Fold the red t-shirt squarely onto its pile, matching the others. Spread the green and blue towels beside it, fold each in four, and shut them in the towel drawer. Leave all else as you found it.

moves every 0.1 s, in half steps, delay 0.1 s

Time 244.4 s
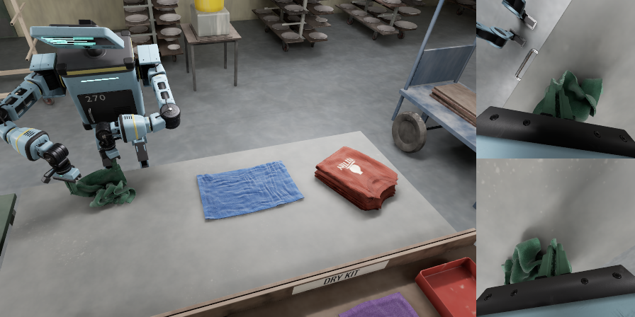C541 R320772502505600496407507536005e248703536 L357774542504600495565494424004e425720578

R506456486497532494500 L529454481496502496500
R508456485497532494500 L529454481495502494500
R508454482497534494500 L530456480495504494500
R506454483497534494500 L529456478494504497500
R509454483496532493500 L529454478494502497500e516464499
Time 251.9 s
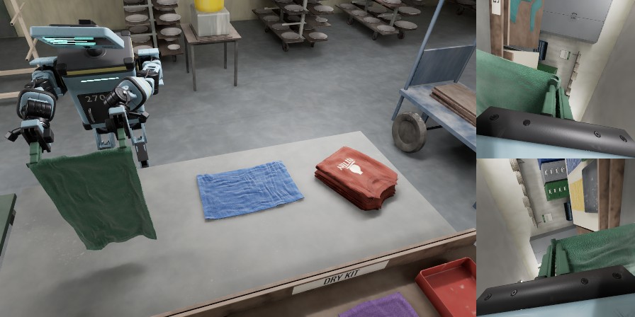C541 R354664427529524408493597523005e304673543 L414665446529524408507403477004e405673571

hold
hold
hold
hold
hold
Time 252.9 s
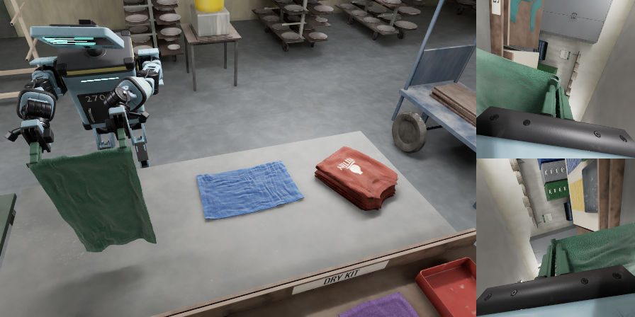C541 R354664427529524408493597523005e304673543 L414665446529524408507403477004e405673571

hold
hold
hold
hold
R500506497 L503506497
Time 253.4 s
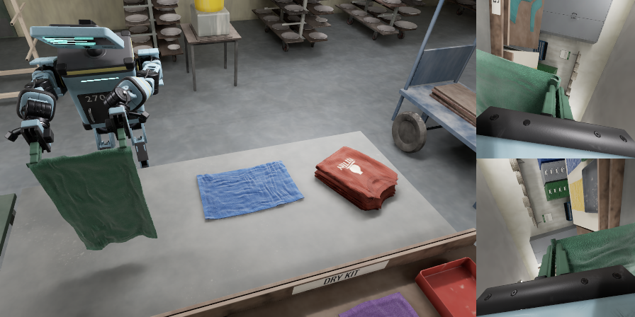C541 R354664427529524408493597523005e304673543 L414665446529524408507403477004e405673571

R502514496 L503516494
R503530492e495516491 L503532492
R502544490e478526482 L503542492
R500558492e457532475 L504556493
R499556499500498500500e447530473 L501558499500500500500
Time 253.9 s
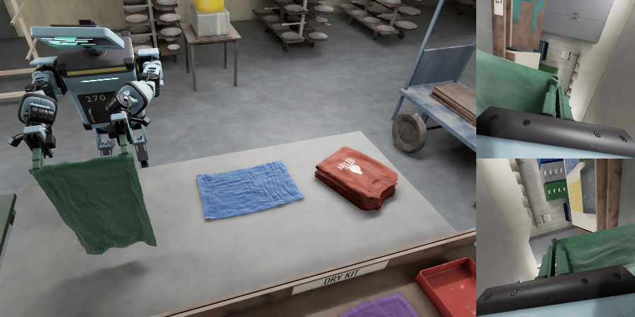C541 R354673425529524407493597523005e299678540 L415674444529524407507403477004e408678570

R495568513507498502500e436528473 L498568513507500502500
R492558527510500502500e429518477 L493558528511500503500
R487554539513500505500 L490556539513500505500
R486554543515500505500 L490552545514500506500
R486548546515500505500 L487550548515500505500e549506520
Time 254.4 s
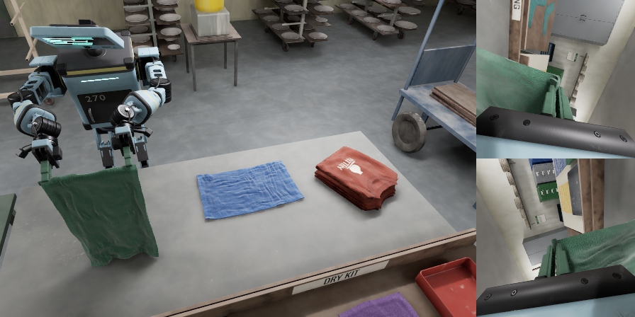C541 R352689433528534410490594532005e281683535 L413691452528534410510406468004e423685573

R486546549515500505500 L487546551515500505500
R486544552515500505500 L486544552515500505500
R486544552515500505500 L486546552515500505500
R484546550515500505500 L486546549515498505500
R486548549514500503500 L486548549515498505500
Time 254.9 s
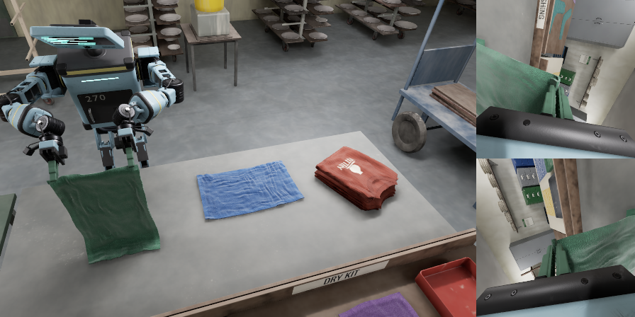C541 R348701445527545415486589543005e268686533 L409702465527545415514411457004e433688578

R486546546511500503500 L486548549513500505500
R486546549511500503500e470504501 L487548548511500503500
R486546549513500505500 L487546548511500503500
R487546548513500505500 L486546549511500503500e521508513
R486548546513500505500 L487548548511500503500
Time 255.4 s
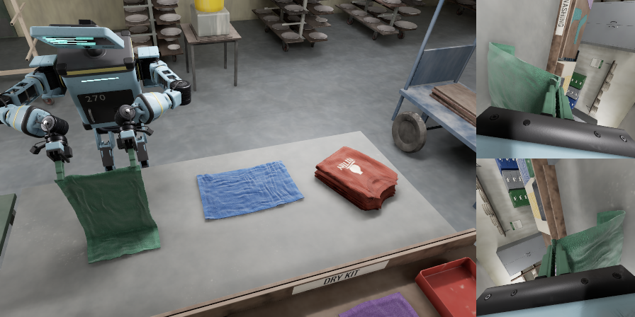C541 R345714459525555420483584552005e260689534 L405715478525555420517416448004e440692583

R487548548511500503500 L487550548513500505500
R487546548510500502500 L487548548511500503500
R487548548508500503500 L486546546510500502500
R484548548508500503500 L486548546508500503500
R487548548508500503500 L487548548508500503500
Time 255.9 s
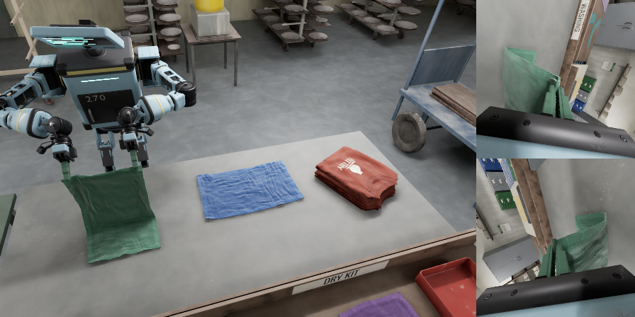C541 R341727472524562426481578559005e253694535 L402728491524562426519422440004e445697586

R486548546508500503500e481512504 L487548548508500503500
R487546548507500502500e484510504 L487550548508500503500
R486548546507500502500 L486548546507500502500
R486550546508500503500 L486548546507500502500e508514509
R487548548508500503500 L486548546508500503500
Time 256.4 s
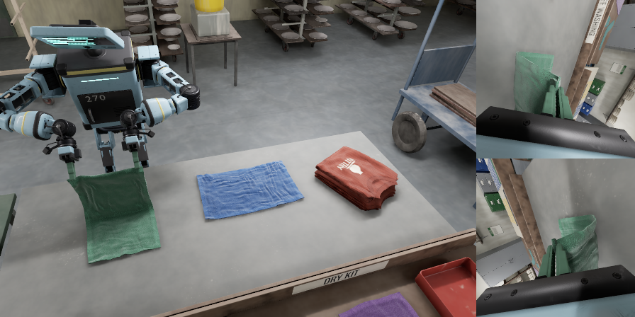C541 R337740485523568430480574564005e249698536 L398741504522568430521426436004e448702589

R487548548507500502500 L486548546508500503500
R487548548507500502500 L489548546507498502500
R487548548508500503500 L487548548507500502500
R487546545507500502500 L486548546508500503500
R486548546507500502500 L486548546508500503500
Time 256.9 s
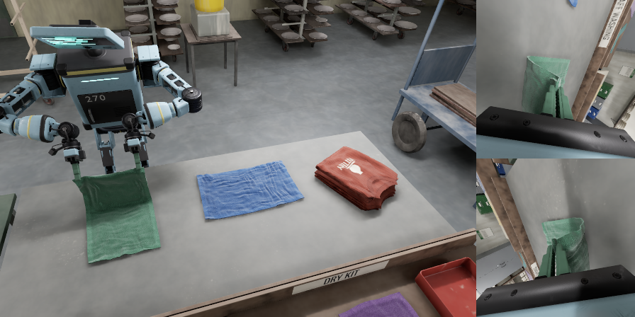C541 R334753498521572434478569569005e246705537 L394754517521572434522431431004e450709592

R486548546e493518504 L486548546
R487548548 L487548545
R489546546501500501500 L487546545e500522508
R487546545 L487546545e500522508
R487546545 L487546545e498526510
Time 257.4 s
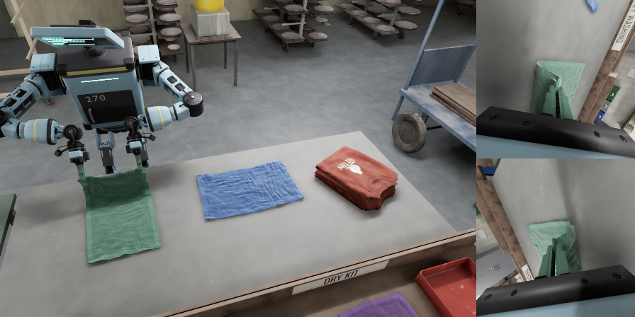C541 R330766510520574436478567571005e244711539 L391767530520574436523433430004e450716595

R484550548 L489550546e497532508
R486544546 L487544545
R486546546 L486548546
R489544546 L486544546
R487546548 L487546548
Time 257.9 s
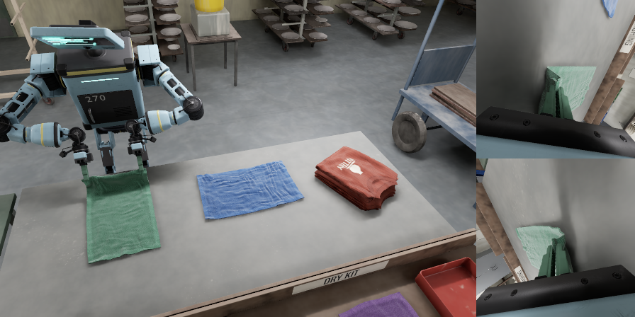C541 R326780524520574436478567571005e243721542 L387781544520574436523433429004e449725598

R487546548 L487546548
R487544548e501528513 L486544546
R489540544e500524511 L487540542
R490532536503500500500e500524511 L489534535
R491526528e498520507 L492526527
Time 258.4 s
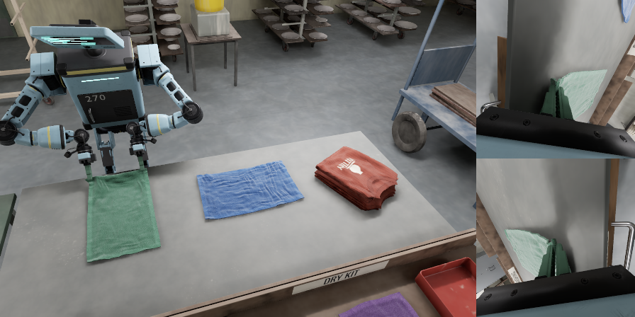C541 R323790535520574436478567571005e243729545 L384792555520574436523433429004e447733601

R495514515e500510503 L495514515
R498506507 L498506507
hold
hold
hold
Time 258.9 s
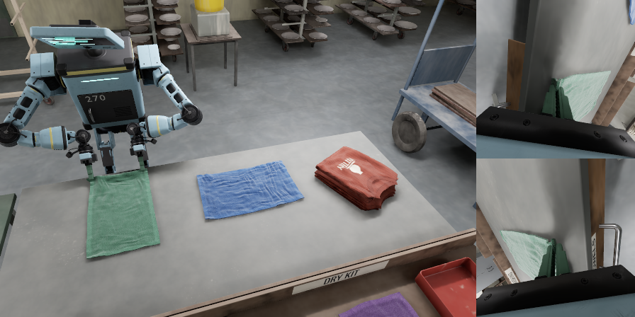C541 R322793539520575437478567571005e243731546 L383795558520574436523433429004e446735602

hold
R499500499503500500500 L500500500504500502500
R500500497507500502500 L501500499508500503500
R501502499515500505500 L500500497515500505500
R500504497522500509500 L500502497522500506500
R500502497528500509500 L501502499528500509500e507474490
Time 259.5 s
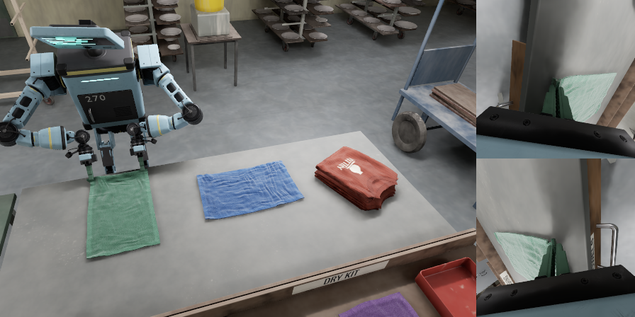C541 R322794538517583447475556579005e243728545 L383795557517583447525444421004e448733601

R500502497531500509500 L501502499532500511500
R499502499532500511500 L501502499532500511500
R500502500532500511500 L500502500532500511500
R501500501532500511500 L500502503534500510500
R500502503531500509510 L498502504531500509510
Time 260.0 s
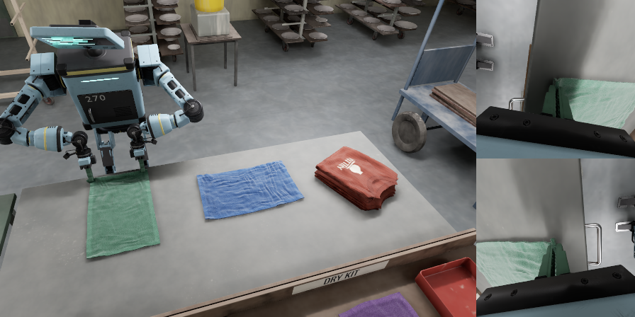C541 R322794538509595471471530591005e244722542 L383795557509595471529470409004e449727599

R499500501521500508505 L497500503521500508506
R499500501513500505508 L499498501513500505514
R500498503507500502500 L500498500508500503500
R499500501506500500522 L501500501507500502515
R500500500506500503500 L501500501506500500500
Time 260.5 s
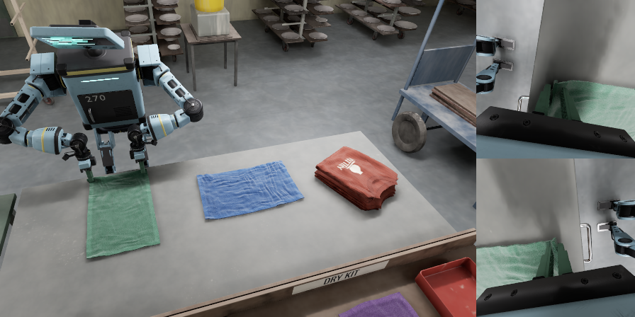C541 R322794539506599484470517594010e245721541 L383795558505599484530483406031e449725598

R499496499506500503527 L501496501504500502505
R486480494507500502500e489478497 L514480503506500503500
R473462489508500503524 L525462506508500503500
R475446488508500503500 L525446504508500503500
R483438485 L521440499507500502503e518460505
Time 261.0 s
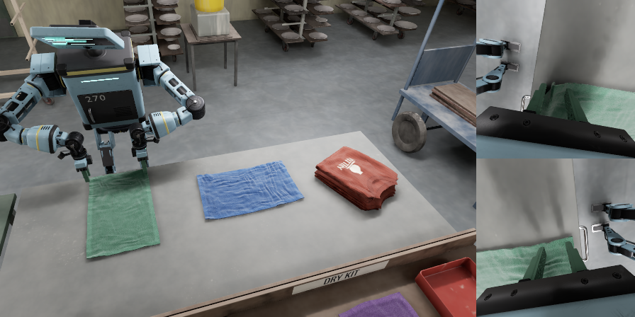C541 R318785537503600491470509595039e242715540 L388786559502600491530491405039e453721600

R495436477504500502500 L514436489e510458496
R505438470 L509438478503500500500
R510442464 L510442466
R513444458501500501503 L511444459503500500500
R513448452 L513448455
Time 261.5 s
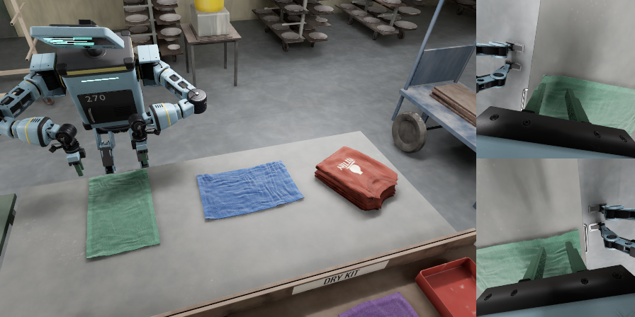C541 R319770529502600493470507595042e242706539 L390771552502600493530493405039e454711598

R516454450 L514454451501500501503
R514460448 L516458447
R516460444 L516460444
R515464442501500501500 L517464443
R516466441e531478490 L517466440501500499500
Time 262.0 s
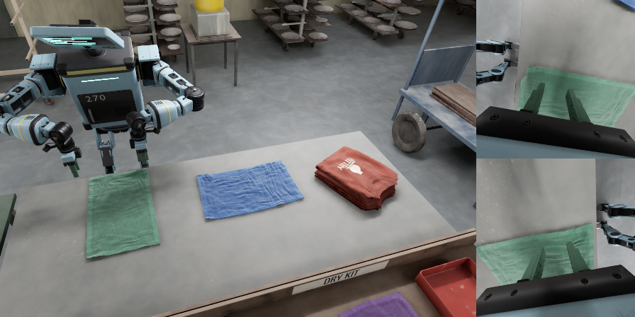C541 R323758514502600494469506595042e248701536 L395759537502600494530494405042e451705593

R517468440e533478491 L517468440
R517472440e534484493 L517470440
R514476445 L516476444
R513482452500502500503 L514482451500500500500
R510488466 L511486465
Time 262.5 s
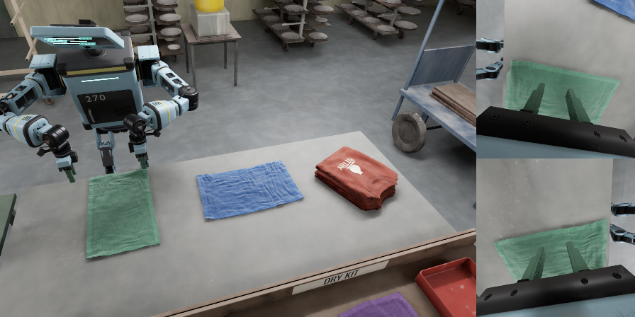C541 R327751499502600495470505595045e257697534 L399752522502600495530495405042e445701586

R506492480 L506490480
R503496492 L503496492
hold
hold
hold
R501504499 L500506497
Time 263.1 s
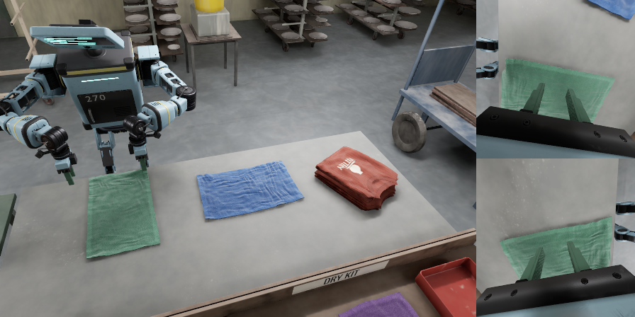C541 R328750496502600495470505595045e259696534 L400751519502600495530495405042e443700585

R504510496 L500510494
R510522493501500501500 L499520490501500501500
R514530489 L499530484
R520542486 L501542480e485512490
R523552484501500501500 L501550477503500500500e482514487
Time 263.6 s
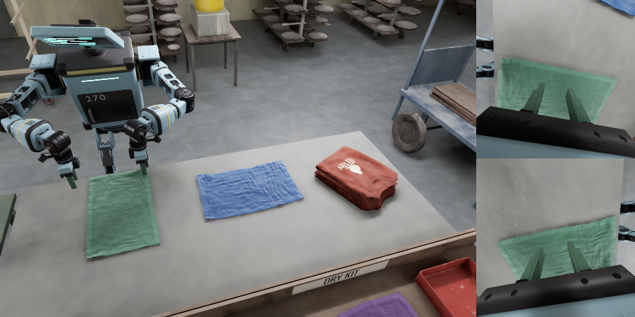C541 R332756494501600496470504595045e264699533 L400758516501600496530496405042e441703583

R522556485 L501554477e478522485
R520558486503498500500 L499556479
R519552485 L501554480500500500500
R517560489501500501500 L499560484501500501500
R516560491 L500560486503500500500
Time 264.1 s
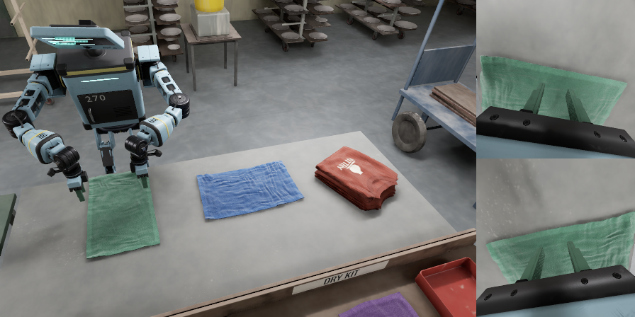C541 R338774490500600498469502595045e274708534 L400775510500600498530498405042e434710580

R513560493503500500500e532524508 L500560486
R509560495 L500560492501500501500
R506560495 L500560494
R504564499501500501500 L499562496
R501558499 L500560497501500499500
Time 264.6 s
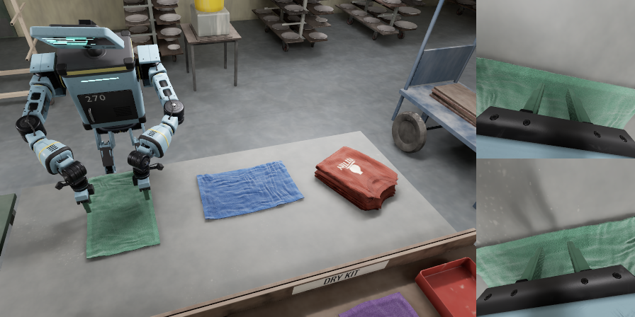C541 R339789488500600500470500595045e282716537 L400790508500600500530500405042e427719579

R500548500 L500552500
R499540501 L500540500500500500500
R500526500 L500526500
R500516500 L500516500
R500508500500500500497
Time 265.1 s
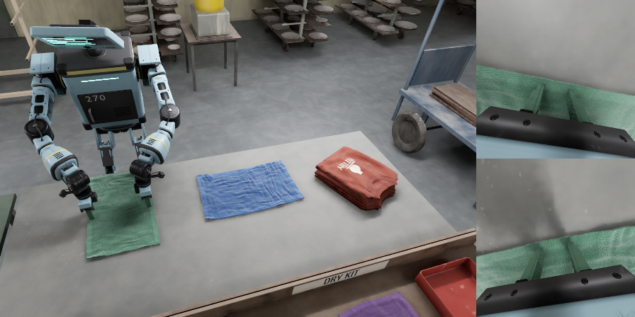C541 R340797488500600500470500595045e286721539 L400799508500600500530500405042e423723578

R500508500500500500496
hold
R500508500500500500503
hold
hold
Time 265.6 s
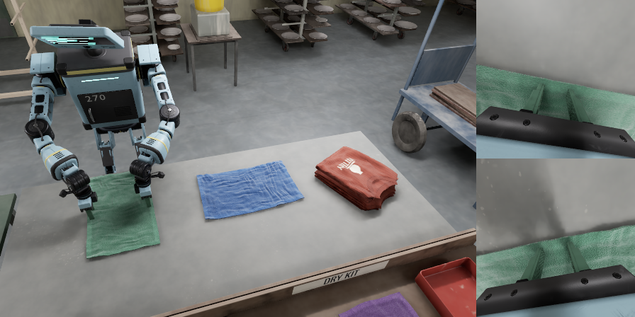C541 R340797488500600500470500595044e286721539 L400799508500600500530500405042e423723578

hold
R500508500500500500495 L501508501500500500497
hold
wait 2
R500508500500500500490 L500508500500500500490
R500508500500500500490
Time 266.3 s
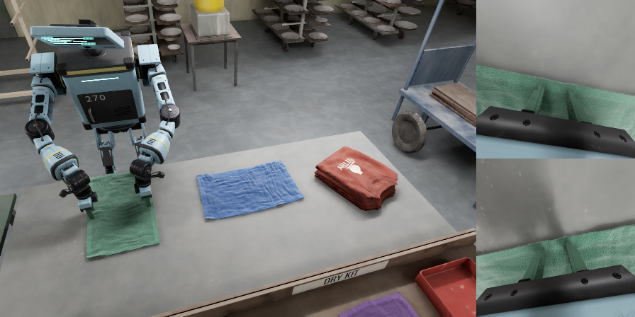C541 R340797488500600500470500595033e286721539 L400799508500600500530500405033e423723578

hold
hold
R499508499500500500490 L503508500503500500490
R499508499500500500490 L503508500503500500490
L500508500
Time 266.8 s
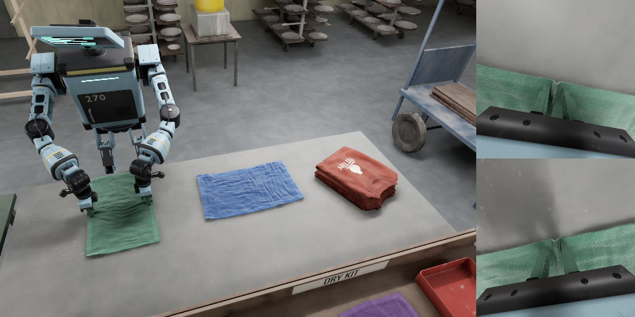C541 R340797488500600500469500595020e286721539 L400799508500600500530500405020e423723578

hold
R497508500501500501492 L500508500500498500491
hold
L501508501500500500500
R500508500500500500500
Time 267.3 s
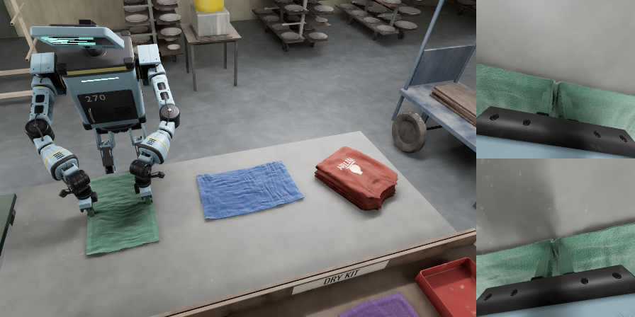C541 R340797488500600500469500595013e286721539 L400799508500600500531500405011e423723578

R500508500500500500494 L501508501500500500494
L501506501500500500494
hold
R497506500
hold
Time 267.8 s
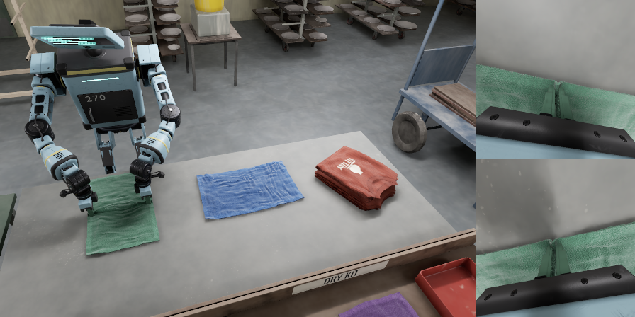C541 R340797488500600500469500595006e286721539 L400799508500600499531499405005e424723578

L500506500503500500490
hold
hold
hold
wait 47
R499500499 L500500500e506492500
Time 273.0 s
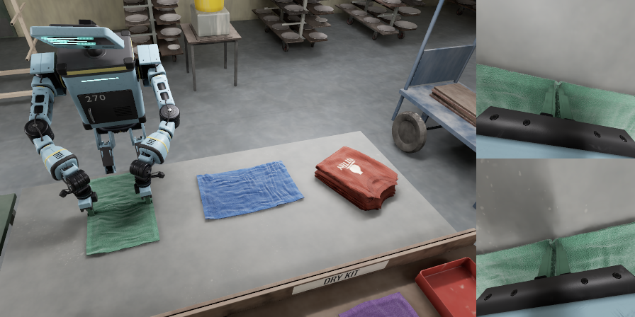C541 R340797488500600500469500595006e286721539 L400799508500600500531500405004e423723578

R499492499 L501492501e510488499
R499476499 L500476500500500500500
R500458500 L501458499
R500448500e485468490 L500448500
R500446500e485466490 L500444500
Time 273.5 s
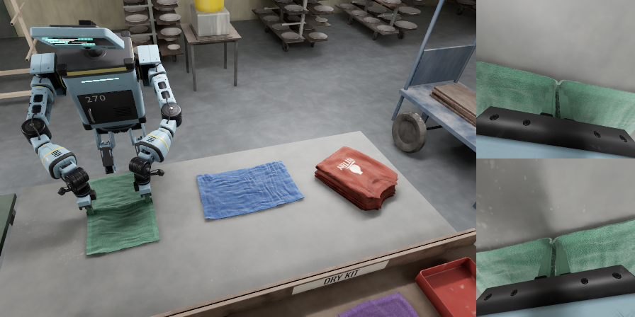C541 R340789488500600500469500595005e282717537 L400791508500600500531500405004e427719578

R499442499e486466491 L501440499
R499442499500500500500 L501442499500500500500
R502440496496500498500 L500440497496500498500
R502444496494500497500 L502442496493500498500
R503440492493500498500 L503440494493500498500
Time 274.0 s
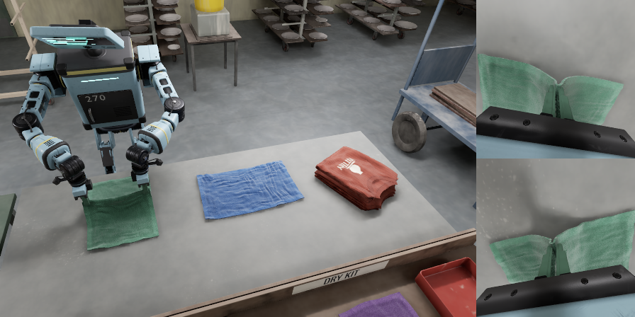C541 R340775488501600498469502595005e278708534 L400776507501600498531498405004e432711579

R503440492493500498500 L503442492493500498500
R503440489493500498500 L505442490494498497500
R502442487493500498500 L503442489492500497500
R505444487492500497500e492466497 L502442487492500497500e507466499
R503442486492500497500 L503442486492500497500e504464499
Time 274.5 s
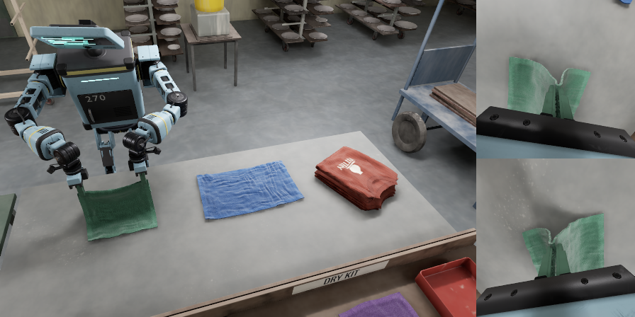C541 R340758485503600491469510595005e275699533 L401759504503600491531490405004e434703579

R503442486492500497500 L505442485492500497500
R505442482492500497500 L505442485489500497500
R506442480489500497500 L505442482489500497500
R508442479487500495500 L508442479487500495500
R506442475487500495500 L508444476487500495500
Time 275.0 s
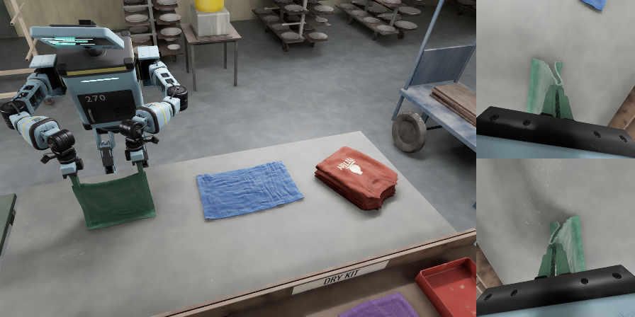C541 R342740480506598480470521593005e274692533 L402742499506598480530479407004e434695579

R505446473489500497500 L508446473487500495500
R506450475489500497500 L506450475487500495500
R506458478490500495500 L506458478489500497500
R505472485493500498500 L503472483493500498500
R505484490 L502482490496500498500
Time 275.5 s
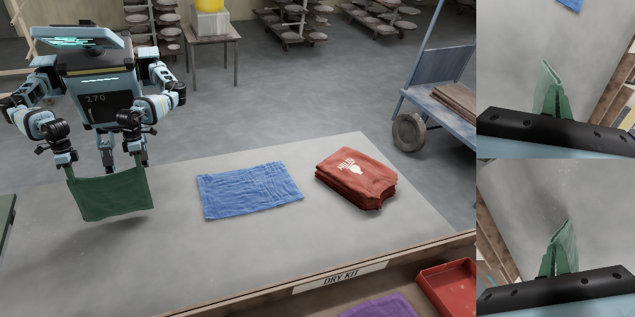C541 R343728474509595472471530591005e276687534 L404730493509595472530470409004e432689578

R503494494497500500500 L502492496
R501498499 L501498499
hold
hold
hold
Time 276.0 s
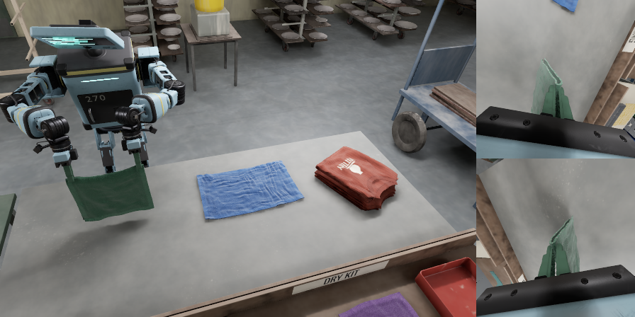C541 R344727473509595470471531590005e277686534 L404728493509595471530469410004e432689578

hold
hold
hold
hold
hold
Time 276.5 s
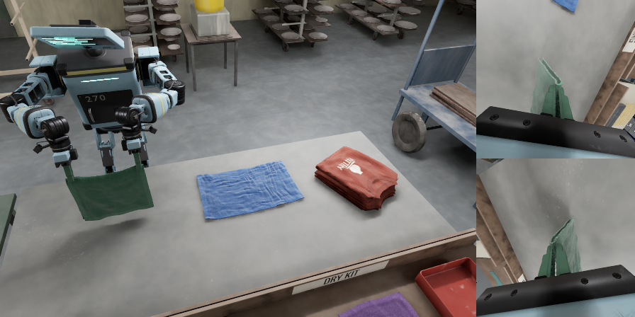C541 R344727473509595470471531590005e277686534 L404728493509595471530469410004e432689578

hold
hold
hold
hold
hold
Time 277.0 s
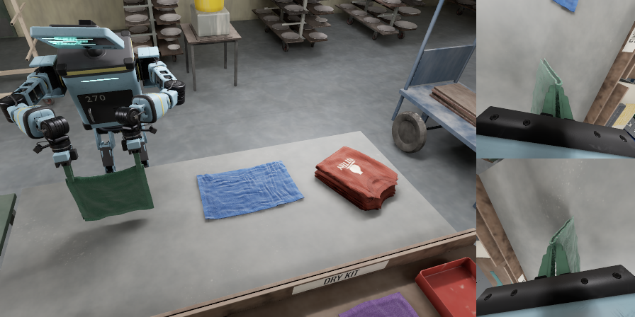C541 R344727473509595470471531590005e277686534 L404728493509595471530469410004e432689578

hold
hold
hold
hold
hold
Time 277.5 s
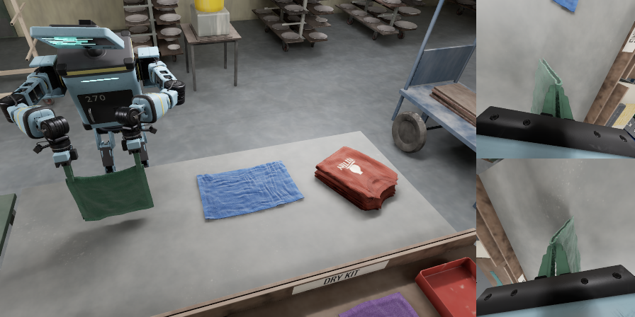C541 R344727473509595470471531590005e277686534 L404728493509595471530469410004e432689578

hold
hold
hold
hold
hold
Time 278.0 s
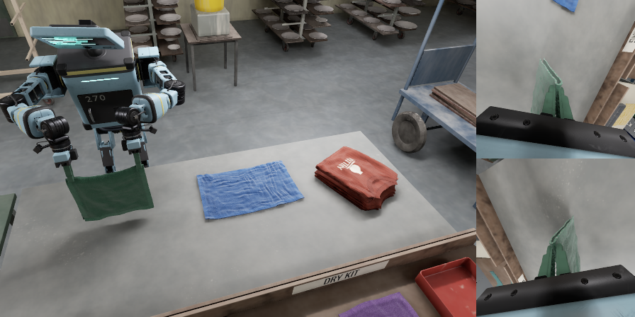C541 R344727473509595470471531590005e277686534 L404728493509595471530469410004e432689578

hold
R500506500 L500506500
R499512501499500499500 L500514500497500500500e506500503
R499526501496500498500 L500526500494500497500
R498536504493500498500e479512498 L500534503492500497500
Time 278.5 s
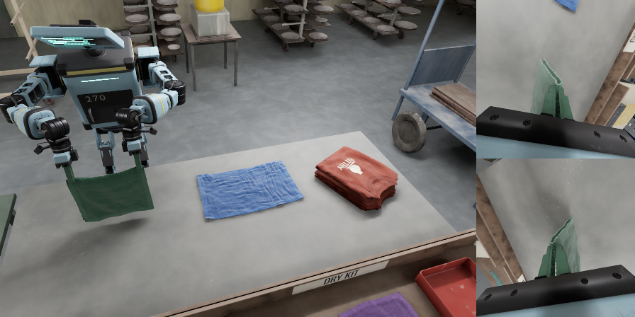C541 R344731473510594468471533590005e275688533 L404732493510594468529467410004e433689578

R498546510492500497500e472516496 L497546508492500497500
R497546514490500495500 L497548514489500497500
R494546522487500495500 L494546522487500495500
R492542529487500495500 L492542529487500495500
R490536536487498495500 L490538534487502495500
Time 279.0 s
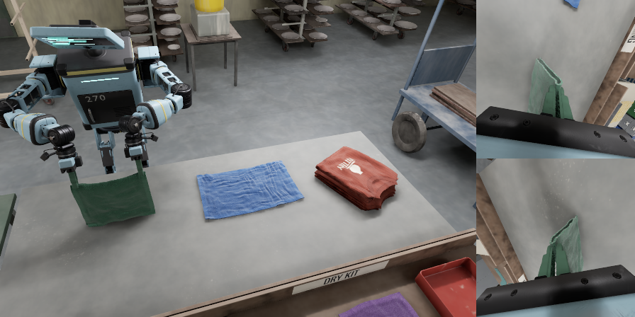C541 R342742478513590459473543586005e266693533 L403744497513591460528457414004e441697583

R490536536487498495500 L489538535487502495500
R490538536490500495500 L488536536489500497500
R490538536493500496500 L490538536490500498500
R489536538494500497500e476512504 L490538536493500498500e518514516
R489536538493500498500 L490536536493500498500
